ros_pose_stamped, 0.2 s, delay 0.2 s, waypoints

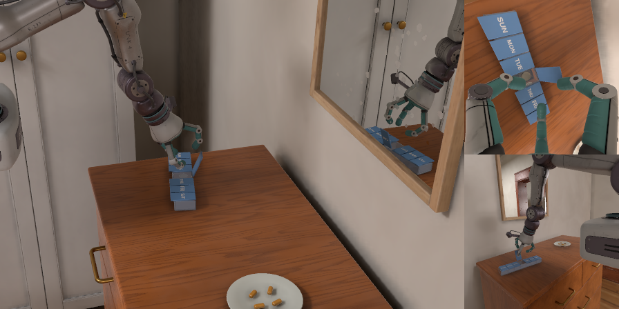R 503 61 1001, 49 6 -87, 50 -84 22, 47, tips 0 -30 111, 26 15 111, -27 15 111. Camera 176 -1225 1727, 29 83 -48, 95 -31 3
pose: {position: {x: 0.5029, y: 0.0608, z: 1.0013}, orientation: {x: 0.925, y: 0.284, z: 0.251, w: 0.042}}
gripper: {position: 0.0473}
thumb: {thumb_x: 0.0000, thumb_y: -0.0305, thumb_z: 0.1110}
index: {index_x: 0.0257, index_y: 0.0148, index_z: 0.1108}
middle: {middle_x: -0.0267, middle_y: 0.0154, middle_z: 0.1110}

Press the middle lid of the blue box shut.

pose: {position: {x: 0.5247, y: 0.0559, z: 0.9788}, orientation: {x: 0.935, y: 0.278, z: 0.215, w: 0.040}}
gripper: {position: 0.0475}
thumb: {thumb_x: 0.0000, thumb_y: -0.0309, thumb_z: 0.1109}
index: {index_x: 0.0256, index_y: 0.0143, index_z: 0.1106}
middle: {middle_x: -0.0266, middle_y: 0.0151, middle_z: 0.1110}
